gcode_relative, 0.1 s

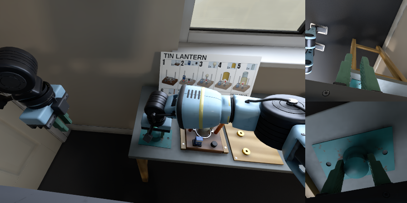R 478 24 27, 1 0 -100, 4 100 0, 43. L 391 304 206, 0 1 -100, 100 7 0, 17. Base. Head 6 50. Camera 199 8 582, 64 7 -77, 11 -99 0

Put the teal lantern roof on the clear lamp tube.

T1 G91 G1 X-0.1 Y0.0 Z0.3 A0.0 B0.0 C0.0 S2.7
